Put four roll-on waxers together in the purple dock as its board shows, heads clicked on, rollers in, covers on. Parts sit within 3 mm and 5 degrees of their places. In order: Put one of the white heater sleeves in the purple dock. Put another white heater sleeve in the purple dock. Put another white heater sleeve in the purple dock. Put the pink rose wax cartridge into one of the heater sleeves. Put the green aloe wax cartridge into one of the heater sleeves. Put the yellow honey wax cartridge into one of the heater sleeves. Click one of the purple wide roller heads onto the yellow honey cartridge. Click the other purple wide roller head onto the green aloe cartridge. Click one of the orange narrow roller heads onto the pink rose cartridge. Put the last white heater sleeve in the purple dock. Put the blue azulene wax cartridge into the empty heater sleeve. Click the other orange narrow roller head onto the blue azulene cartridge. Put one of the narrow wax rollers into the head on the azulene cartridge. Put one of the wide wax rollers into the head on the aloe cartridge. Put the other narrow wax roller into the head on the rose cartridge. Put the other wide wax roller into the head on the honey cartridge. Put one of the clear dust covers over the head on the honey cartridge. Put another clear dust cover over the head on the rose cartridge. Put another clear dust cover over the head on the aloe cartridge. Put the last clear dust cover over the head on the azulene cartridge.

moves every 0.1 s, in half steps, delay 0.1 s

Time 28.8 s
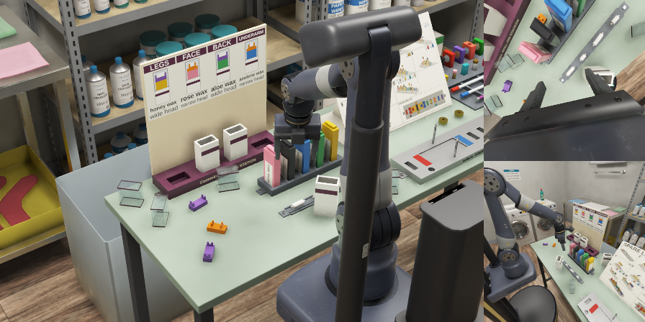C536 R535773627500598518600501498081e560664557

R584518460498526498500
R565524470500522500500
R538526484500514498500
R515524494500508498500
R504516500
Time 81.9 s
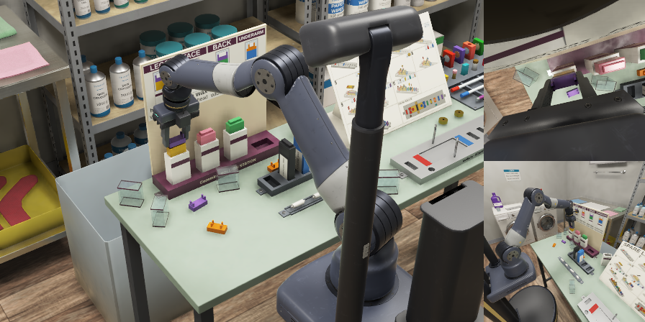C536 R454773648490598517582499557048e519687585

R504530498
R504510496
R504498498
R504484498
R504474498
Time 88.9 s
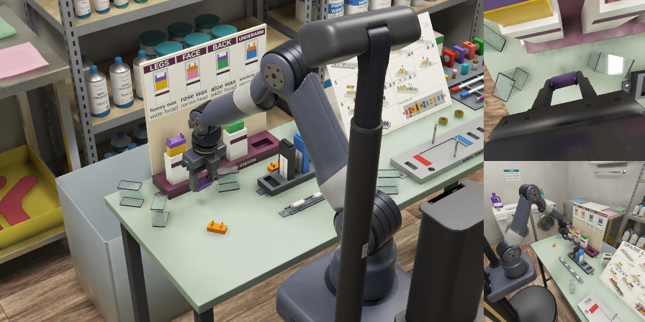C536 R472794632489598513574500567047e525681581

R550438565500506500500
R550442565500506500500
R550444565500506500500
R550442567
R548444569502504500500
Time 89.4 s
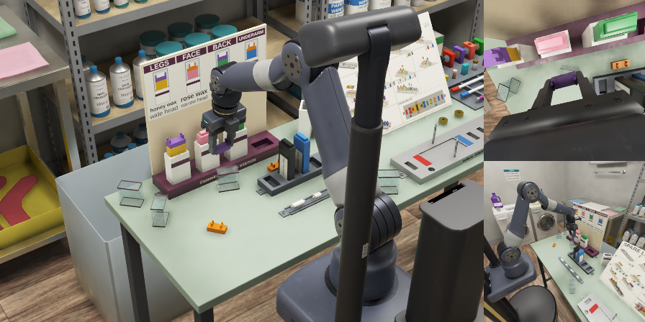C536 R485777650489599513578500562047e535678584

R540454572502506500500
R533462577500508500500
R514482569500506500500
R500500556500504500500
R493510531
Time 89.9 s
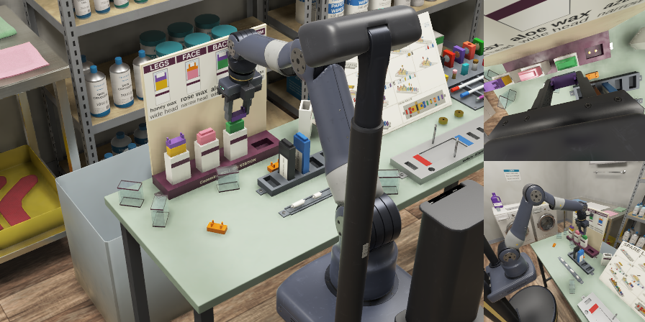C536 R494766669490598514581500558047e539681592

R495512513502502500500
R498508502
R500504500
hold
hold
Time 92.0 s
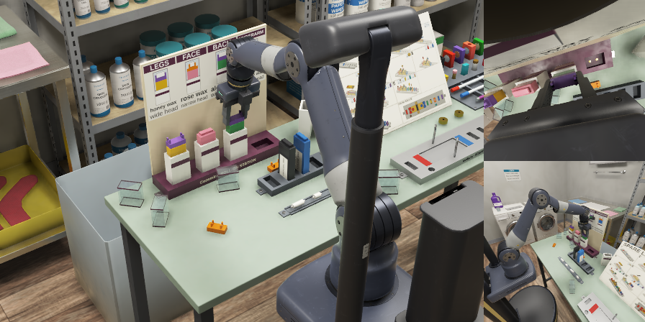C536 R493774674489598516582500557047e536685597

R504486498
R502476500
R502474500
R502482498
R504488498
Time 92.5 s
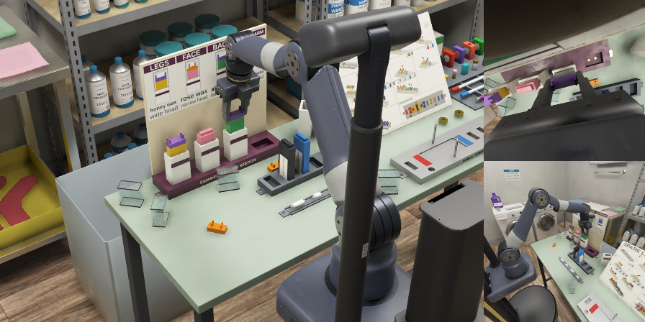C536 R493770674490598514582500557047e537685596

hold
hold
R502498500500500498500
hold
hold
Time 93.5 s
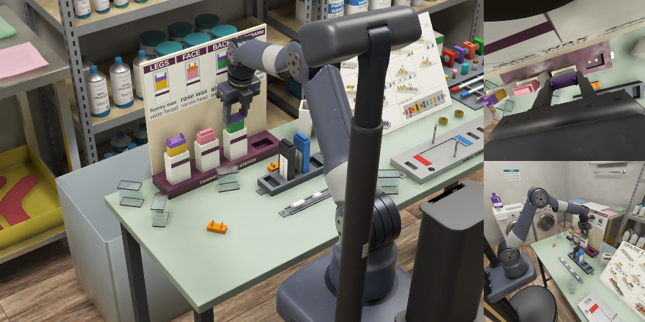C536 R493773674488598518582500557049e537684595

hold
hold
hold
hold
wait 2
R500498498
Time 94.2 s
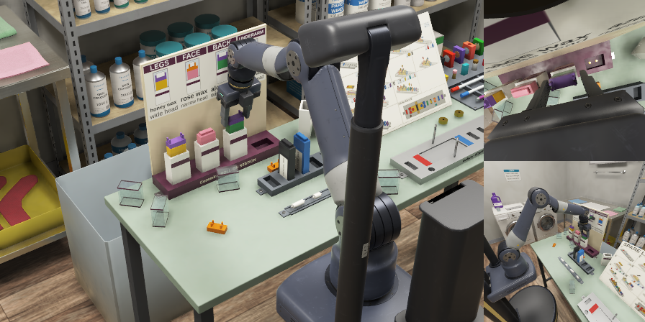C536 R493774674488598518582500557061e537684596

hold
hold
hold
R502482498
R502464498500502500509
R502450500500512500500
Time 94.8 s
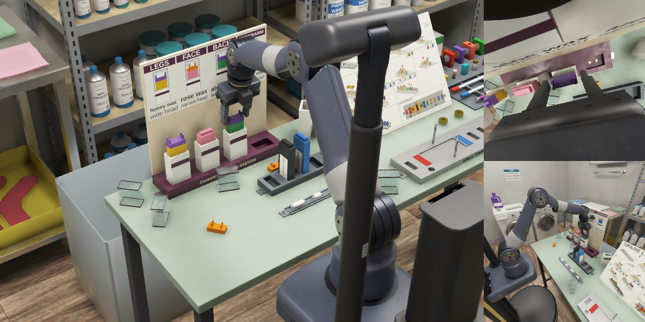C536 R493771674488598518582500557062e537684595

R502444500500524500500
R502444500500532500500
R504450500500536500500
R504454500500538500500
R504454498500538500500
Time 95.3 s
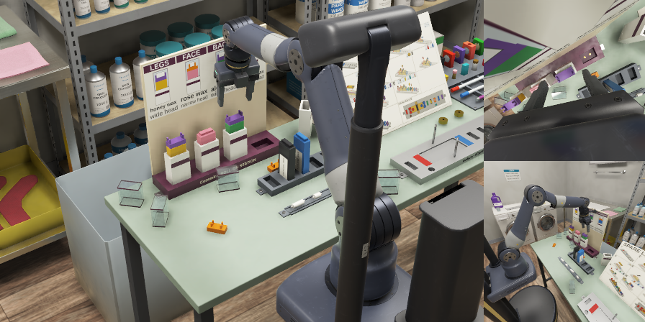C536 R493758674493598521594500533070e538681592

R504454498500536500500
R504456500500536500500
R506460499500538500500
R508466497500538500500
R510472497500538500500
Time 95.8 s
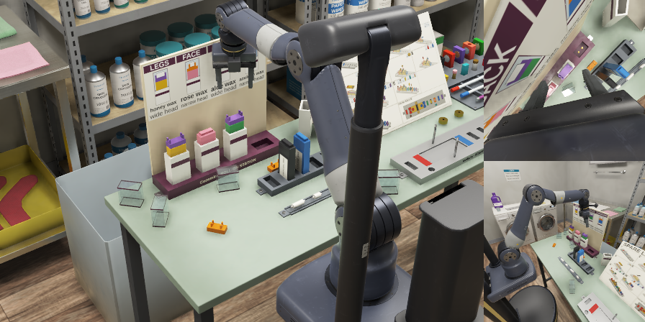C536 R494746674501598522600500498070e537681590

R512476497500538500500
R514482496500536500500
R516486496500538500500
R518494496500538500500
R518498496500538500500
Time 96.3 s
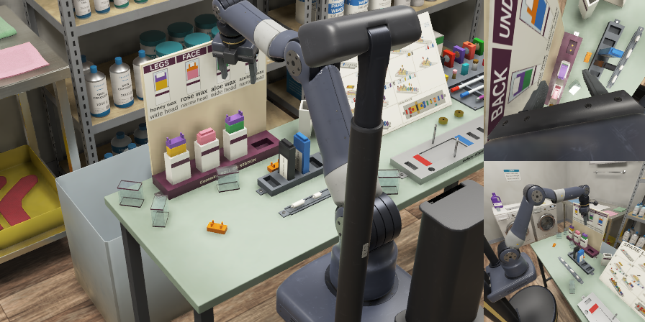C536 R497741674508598520593500463070e536681590

R519504494500538500500
R521508494500538500500
R523514493500536500500
R525518493500536500500
R525524493500538500500
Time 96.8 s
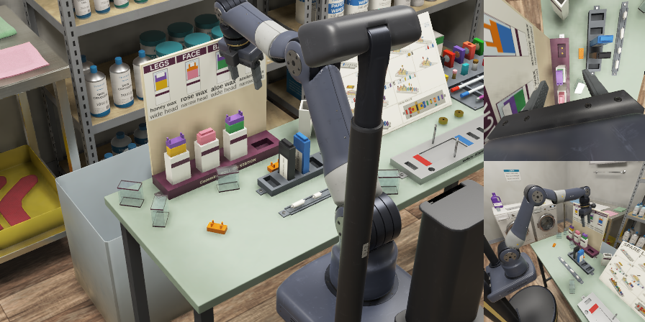C536 R502744673515598516574500433070e537682591

R527530493500538500500
R529534493500538500500
R529536491500538500500
R527536491500536500500
R527536491500536500500
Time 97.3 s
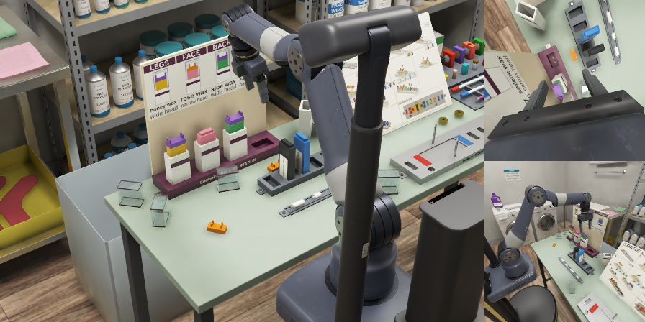C536 R509753671520598510545500411070e538682592

R527536491500538500500
R527538493500538500500
R523538493500538500500
R521538492500536500500
R521538492500536500500
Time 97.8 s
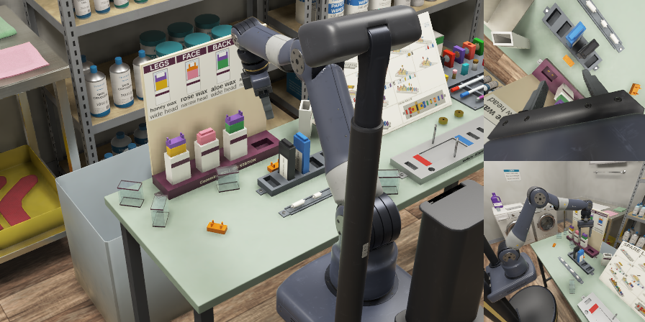C536 R516764669522598502510500401070e539683595

R519540494500538500500
R515540494500538500500
R513540494500538500500
R513542494500538500500
R511542495500536500500
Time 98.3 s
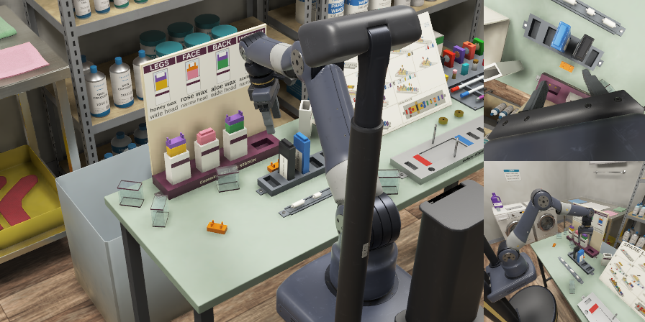C536 R520775668521597494474499403070e540686600

R509542495502536500500
R507542495500538500500
R506542495500538500500
R504544496500538500500
R502544496500538500500
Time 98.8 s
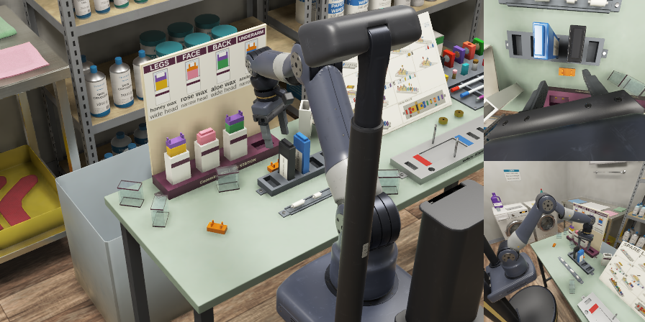C536 R522787667518597487442500419070e540691605

R500544496500536500500
R500538498502532500500
R502534498500526500500
R502524498500516500500
R500516498500510500500
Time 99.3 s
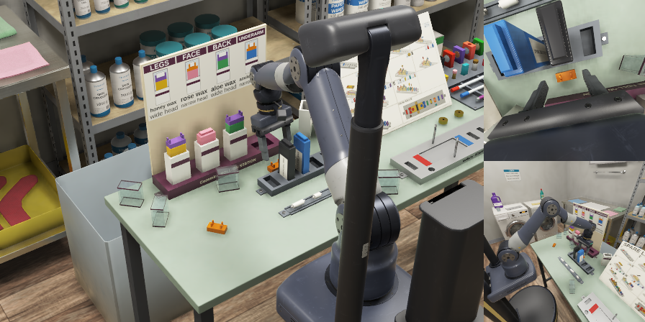C536 R522798666514597482420500439070e540696610

R500508498
R502504498
hold
hold
hold
R500510500
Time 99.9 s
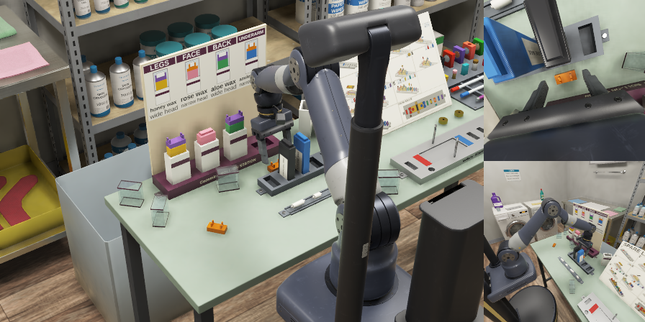C536 R522800666513597481419500442070e539698611

R500522500
R502530500
R502534498502500500483
R502528498
R500520498
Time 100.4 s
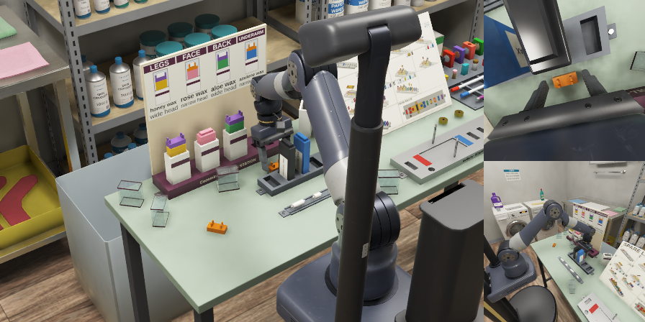C536 R522808666514597482419501442064e539701613

hold
hold
R502498500500500502485
hold
hold
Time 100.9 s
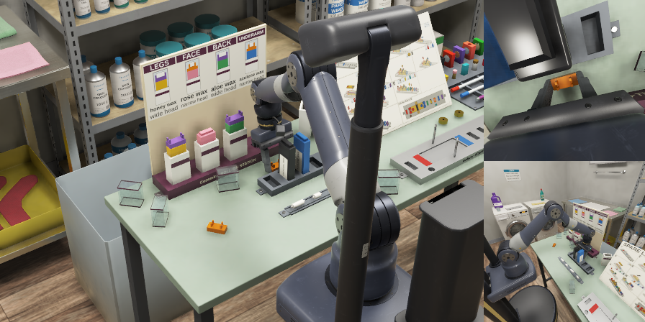C536 R522809666513598482419500442048e538702614

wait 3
R500488498500496500500
R502474498500492500500
R502462500500482500500
R502458500500470500500
R502456500500464500500
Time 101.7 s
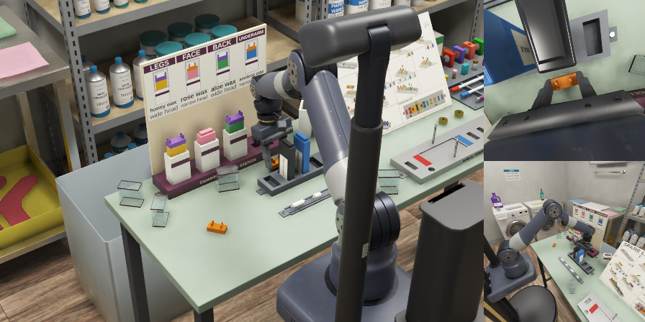C536 R522805666514597483423500436047e539699612

R504454500500462500500
R502454500500464500500
R502454500500464500500
R500454500500464500500
R500454500500464500500
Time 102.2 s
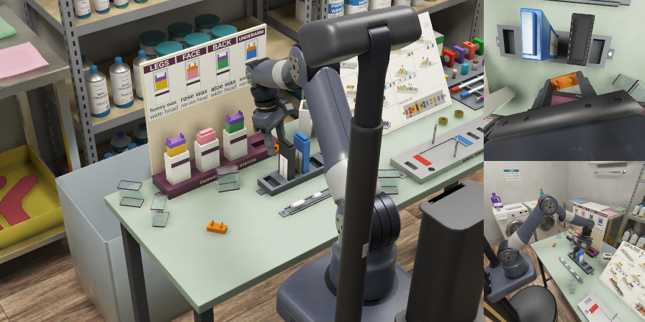C536 R522793667519598489450500414047e539693606

R498456500500462500500
R496458500500462500500
R492460499500462498500
R488460499500464500500
R486462498500464500500
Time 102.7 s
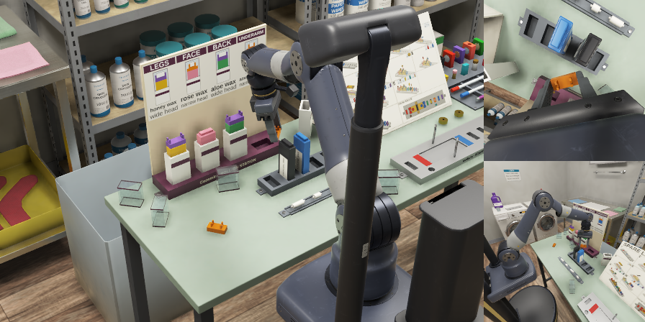C536 R521781667522597496484500401047e539687600

R486462498500464500500
R481466496500464500500
R477468497500462500500
R475468497500462500500
R473470497500464500500
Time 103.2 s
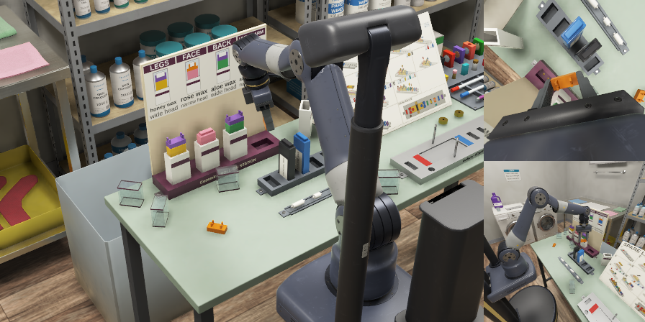C536 R516772667522597504519500402047e539683595

R471470495500464502500
R469472495500464502500
R467474496500464500500
R463476494500462500500
R463476492500464500500
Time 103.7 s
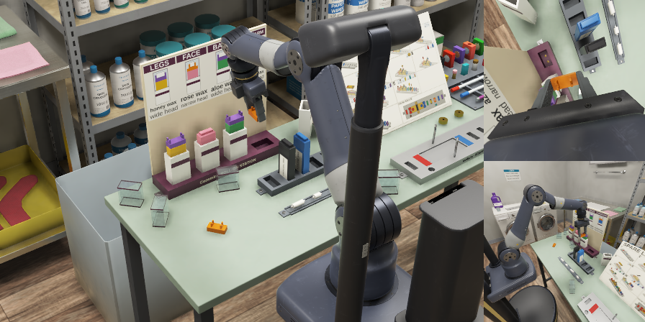C536 R507764666519597512552500414047e537681591

R461476492500464500500
R461476494500462500500
R461476494500462502500
R461478494500464502500
R461478492500464500500
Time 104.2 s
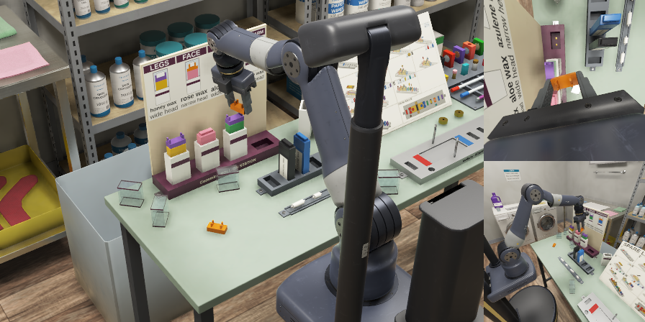C536 R496758664514597518578500438047e535680587

R463480492500462500500
R465484494500464500500
R467488496500464500500
R471492495500464500500
R473496493500462502500
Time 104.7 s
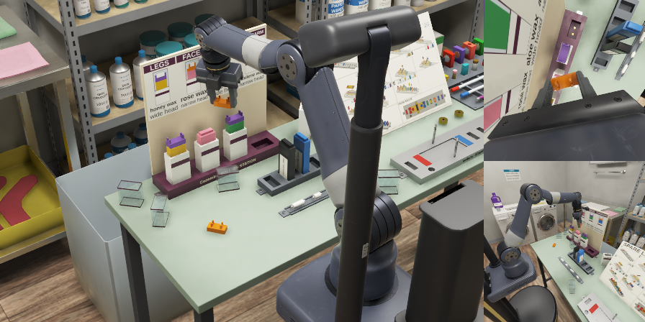C536 R485753663507597521595500469047e532680586

R473500493500462502500
R477504495500464500500
R481508496500464500500
R481514496500462502500
R485518496500464500500
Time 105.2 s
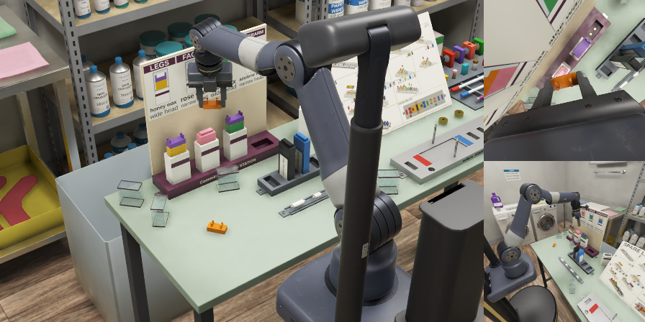C536 R478754662499597522600500504047e531680585

R488520497500464500500
R490524497500464500500
R492530497500464500500
R494534497500464502500
R498532498500468502500
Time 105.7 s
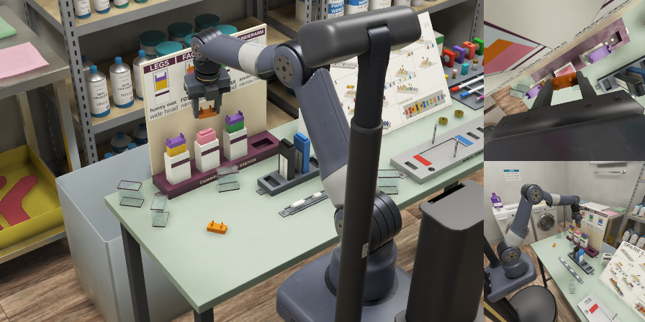C536 R474761661492598521592500538047e530681586

R502528498500474500500
R502522498500482500500
R500516498500492500500
R502508500500496500500
R502504500
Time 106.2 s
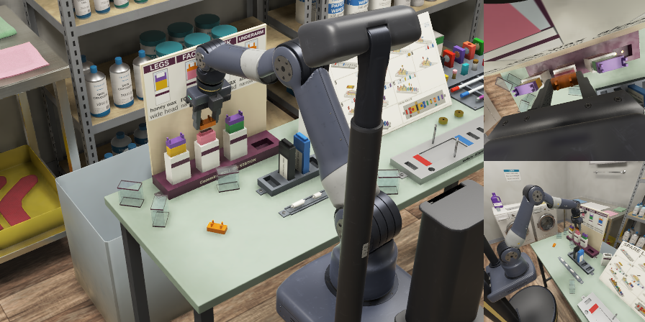C536 R473768661487597518582500557047e530682588

hold
hold
hold
R502504498
R502512500
R502514500
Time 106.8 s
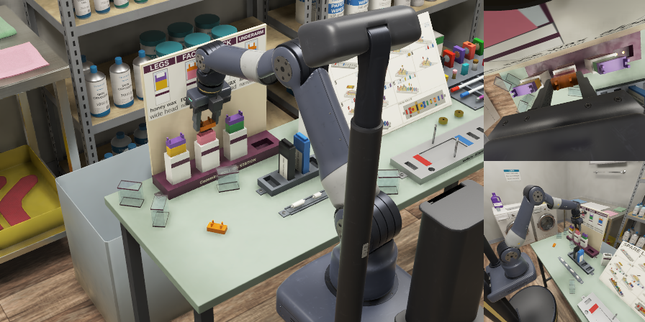C536 R473770661487597518582500557047e530683588

R502510500
R502510498
R502512498
R504520498
R504526498
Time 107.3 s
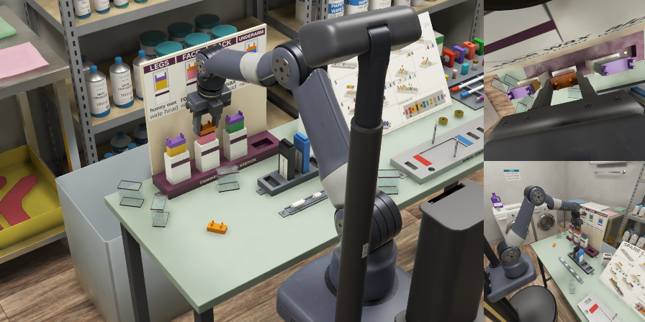C536 R473772661487597519582500557047e530683589

R504534498
R504538498
R504536498
R504534498
R504526498
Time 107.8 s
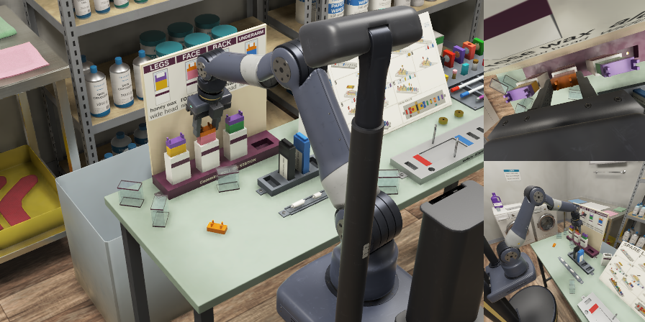C536 R473774661486597520582500557048e529684589

R504514498
R504500498
R504488498
R502476500
R502472500
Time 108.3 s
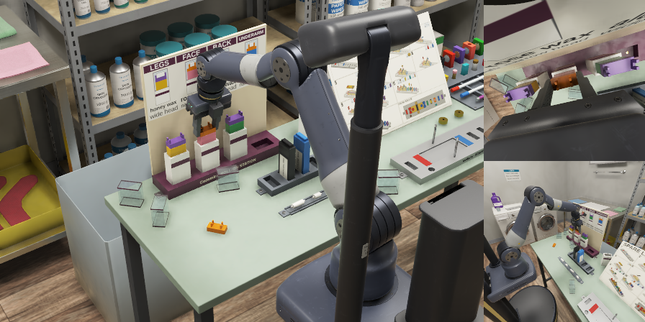C536 R473773661487597519582500557047e529684589

R502482498
R502490498
hold
hold
hold
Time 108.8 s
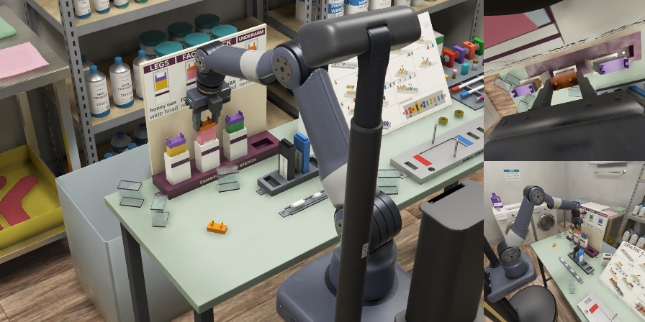C536 R473769661487597518582500557047e530683589

R502508500504502502500
R502516500506502503500
R502520498
R502516500502500500514
R502510500
hold
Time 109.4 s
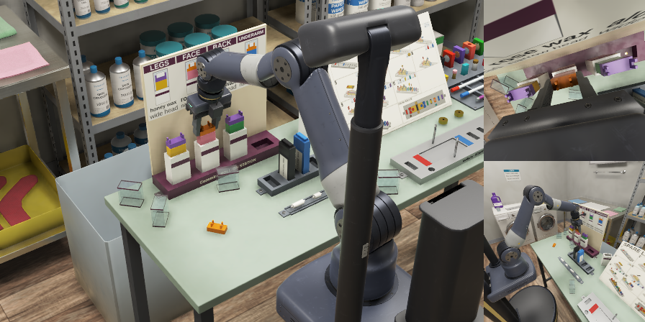C536 R473773661486597521582499557049e530683588

hold
hold
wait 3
R502484498
R502468498
R504464496
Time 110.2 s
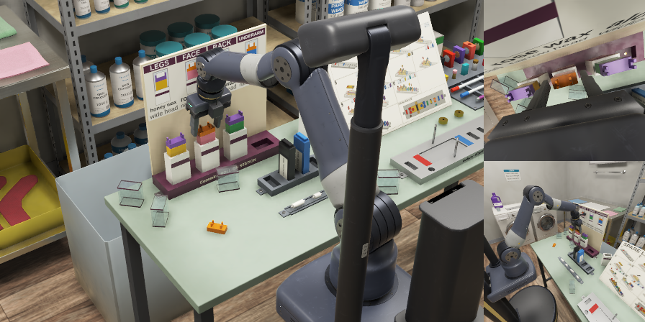C536 R473772661486597521582499557061e530683588

R509472491500504500519
R521480473500514500500
R535486454498524500500
R546486440498532500500
R553486436500536500500
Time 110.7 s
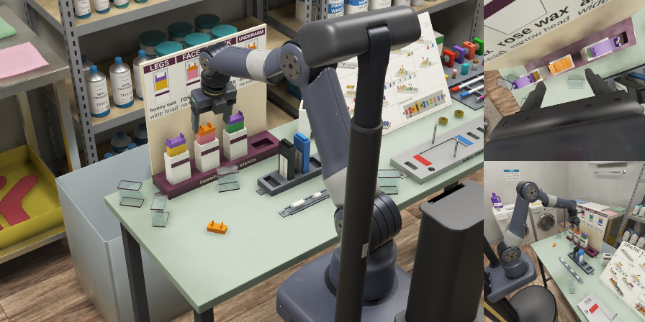C536 R478766654489597522589500546080e534678582

R556488439500538500500
R556490447498538500500
R558494463496538498500
R562496477498538498500
R565500491498536500500
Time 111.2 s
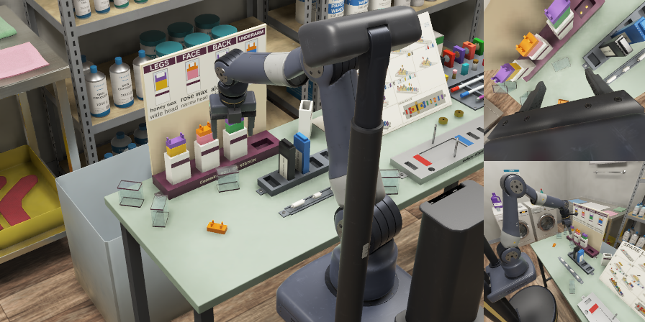C536 R494763640498597524599500511080e543670570

R565502505498536500500
R569506520498538500500
R570508532498538500500
R571508540498536500500
R572510546500536500500
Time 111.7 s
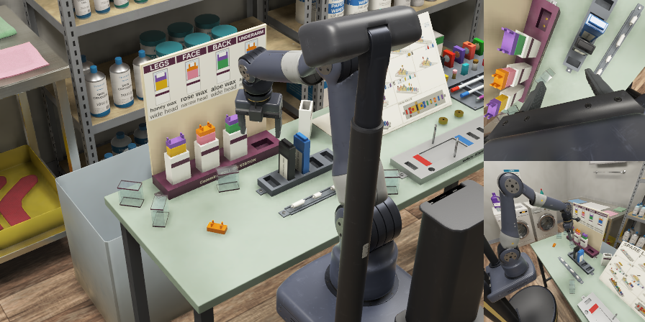C536 R512765645505597522597500475080e549668569

R572512548500536498500
R574512550498538498500
R574512550498538500500
R572512548500536502500
R574512546500538500500
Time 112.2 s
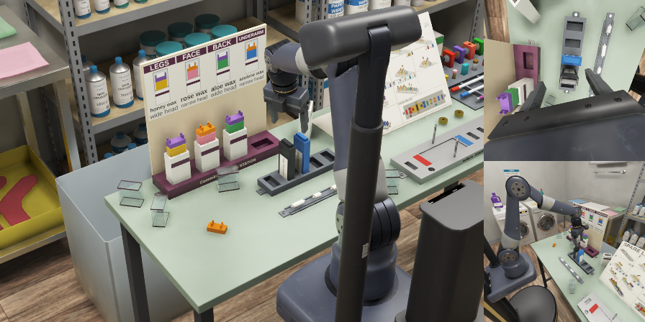C536 R532768658512598517582500443080e551671578

R572510546500538500500
R572512548500536500500
R570512546500536500500
R562512549500538500500
R552510550500538500500
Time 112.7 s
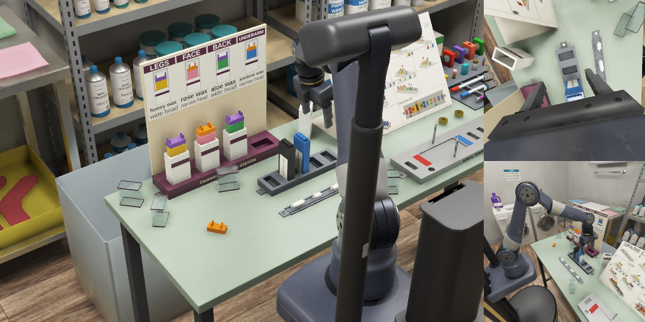C536 R551772671516598511557500418080e555676590

R540512552500536500500
R526512553500536502500
R510512555500536502500
R497512559500538500500
R481512561500538500500
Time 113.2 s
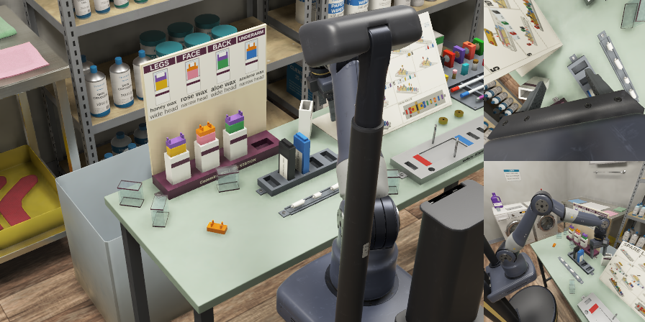C536 R558775687518598504525500403080e558686605

R469512562502536502500
R461510563502536502500
R457510561500534500500
R462508553500528500500
R470506540502522502500
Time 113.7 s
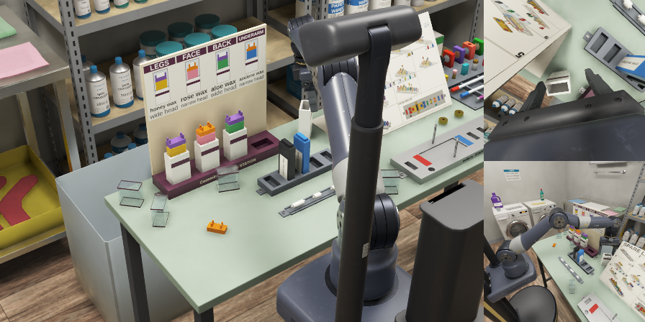C536 R548778704518598497491499400080e553708622

R482506522502514502500
R491508509
R498506502
R500502500
hold
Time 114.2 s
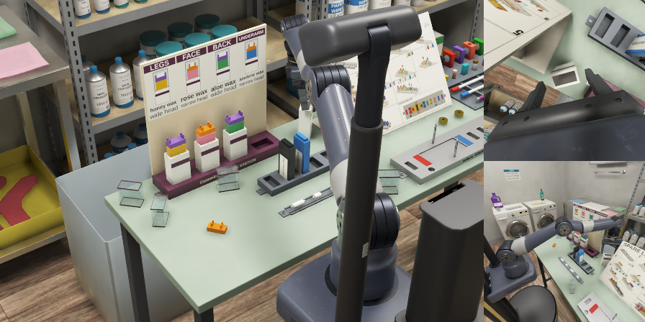C536 R545780709517599497482500402080e550721628

hold
hold
R502510500
R500524500
R500536498
R500538498502500500483
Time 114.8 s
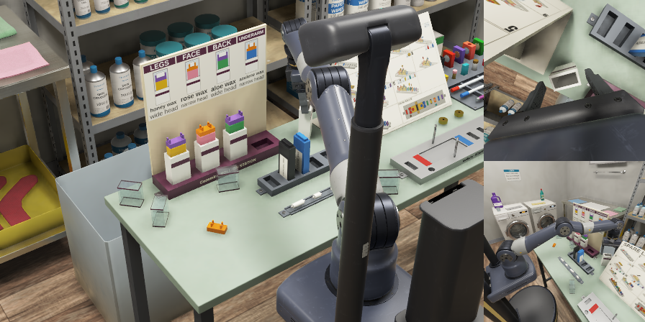C536 R545784709517599497482500402080e550722628

R502530498
R500520498
hold
R500502498
R502498498500500500486
